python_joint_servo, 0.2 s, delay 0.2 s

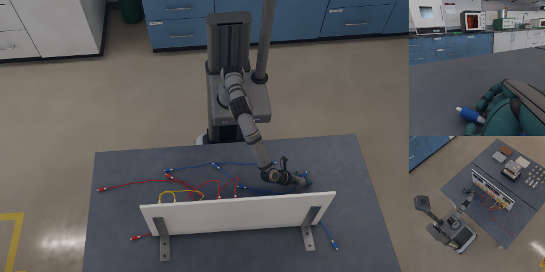R joints 1 65 23 76 52 48 -62, 487 294 0, -55 49 -68, 67 75 0, 14, tips 14 21 90, 14 58 91, 5 37 62. Torso joints 573. Base. Camera 1239 -153 1574, -54 0 -84, 6 100 -3
arm.servo_j([0.023, 1.131, 0.403, 1.325, 0.906, 0.838, -1.087])
arm.gripper.move(0.014)
arm.move_thumb(0.014, 0.021, 0.090)
arm.move_index(0.014, 0.058, 0.091)
arm.move_middle(0.005, 0.037, 0.062)
torso.move(0.573)
base.move(0.000, 0.000, 0.000)

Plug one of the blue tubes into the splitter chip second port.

arm.gripper.move(0.006)
arm.move_thumb(0.015, 0.025, 0.090)
arm.move_index(0.015, 0.050, 0.091)
arm.move_middle(0.005, 0.037, 0.063)
